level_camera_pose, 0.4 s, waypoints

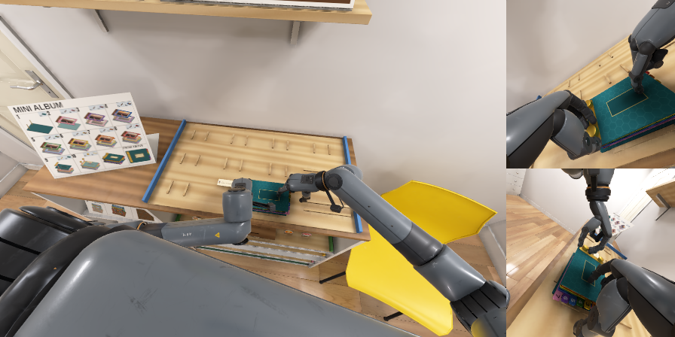R 141 648 312, -15 99 5, -94 -15 30, 47, tips 17 3 123, 27 90 125, 6 44 75, -13 40 67. L -24 635 295, 1 100 -1, 3 -1 -100, 24, tips 17 -26 124, 25 -67 124, 6 -67 125, -13 -41 66. Base. Head 19 56. Camera 706, 0 83 56, 100 0 0
R535662328485599505406485530047t500500500i500500500m500500500r500500500 L494659324501600499503499400024t500500500i500500500m500500500r500500500 B500500500 E500500

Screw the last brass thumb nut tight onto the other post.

R535663328487599504406486530045t500500499i500495500 L494659324500600500504500400022t500497500i500501500m500502500 E501500
